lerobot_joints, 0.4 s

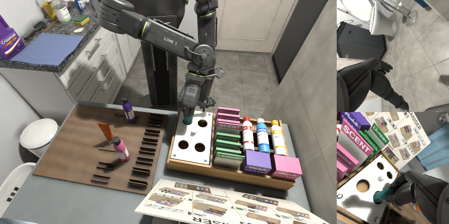R joints 100 -15 -117 68 76 -81 101, 534 116 902, -7 -13 -99, 95 -30 -2, 7, tips 12 29 105, 20 48 106, 6 49 105, -9 35 51, -18 34 46. L joints 13 14 -105 21 63 -55 136, 83 319 391, -47 -15 -87, 25 -97 3, 81, tips 13 10 103, 18 -89 104, 3 -90 105, -11 -90 102, -24 -88 86. Torso joints 682. Base. Camera 953 52 1428, -63 -1 -78, 3 100 -4
{"right_j1.pos": 100.4, "right_j2.pos": -15.5, "right_j3.pos": -116.6, "right_j4.pos": 67.5, "right_j5.pos": 76.2, "right_j6.pos": -80.7, "right_j7.pos": 100.9, "right_grip.pos": 8, "right_thumb_x.pos": 11.9, "right_thumb_y.pos": 29.3, "right_thumb_z.pos": 105.3, "right_index_x.pos": 20.1, "right_index_y.pos": 47.8, "right_index_z.pos": 106.0, "right_middle_x.pos": 5.5, "right_middle_y.pos": 49.4, "right_middle_z.pos": 105.5, "right_ring_x.pos": -8.7, "right_ring_y.pos": 34.6, "right_ring_z.pos": 50.6, "right_little_x.pos": -17.9, "right_little_y.pos": 33.8, "right_little_z.pos": 45.6, "left_j1.pos": 13.1, "left_j2.pos": 13.7, "left_j3.pos": -105.0, "left_j4.pos": 21.4, "left_j5.pos": 63.3, "left_j6.pos": -54.6, "left_j7.pos": 135.8, "left_grip.pos": 100, "left_thumb_x.pos": 12.6, "left_thumb_y.pos": 10.4, "left_thumb_z.pos": 103.3, "left_index_x.pos": 17.7, "left_index_y.pos": -89.0, "left_index_z.pos": 104.3, "left_middle_x.pos": 3.3, "left_middle_y.pos": -89.5, "left_middle_z.pos": 105.2, "left_ring_x.pos": -10.5, "left_ring_y.pos": -90.1, "left_ring_z.pos": 102.1, "left_little_x.pos": -23.7, "left_little_y.pos": -87.9, "left_little_z.pos": 85.7, "t1.pos": 682.2, "forward.pos": 0.0, "left.pos": 0.0, "turn_left.pos": 0.0}

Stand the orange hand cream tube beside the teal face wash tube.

{"right_j1.pos": 100.4, "right_j2.pos": -15.5, "right_j3.pos": -116.6, "right_j4.pos": 67.6, "right_j5.pos": 76.2, "right_j6.pos": -80.7, "right_j7.pos": 101.0, "right_grip.pos": 26, "right_thumb_x.pos": 12.9, "right_thumb_y.pos": 22.7, "right_thumb_z.pos": 104.9, "right_index_x.pos": 20.2, "right_index_y.pos": 55.8, "right_index_z.pos": 105.0, "right_middle_x.pos": 5.5, "right_middle_y.pos": 55.6, "right_middle_z.pos": 105.5, "right_ring_x.pos": -8.7, "right_ring_y.pos": 34.6, "right_ring_z.pos": 52.1, "right_little_x.pos": -17.9, "right_little_y.pos": 32.8, "right_little_z.pos": 47.6, "left_j1.pos": 13.1, "left_j2.pos": 13.8, "left_j3.pos": -105.0, "left_j4.pos": 21.6, "left_j5.pos": 63.2, "left_j6.pos": -54.6, "left_j7.pos": 136.0, "left_grip.pos": 100, "left_thumb_x.pos": 12.6, "left_thumb_y.pos": 10.3, "left_thumb_z.pos": 103.3, "left_index_x.pos": 17.7, "left_index_y.pos": -89.0, "left_index_z.pos": 104.3, "left_middle_x.pos": 3.3, "left_middle_y.pos": -89.5, "left_middle_z.pos": 105.2, "left_ring_x.pos": -10.5, "left_ring_y.pos": -90.1, "left_ring_z.pos": 102.1, "left_little_x.pos": -23.7, "left_little_y.pos": -87.9, "left_little_z.pos": 85.7, "t1.pos": 682.2, "forward.pos": -0.1, "left.pos": 0.1, "turn_left.pos": 0.0}
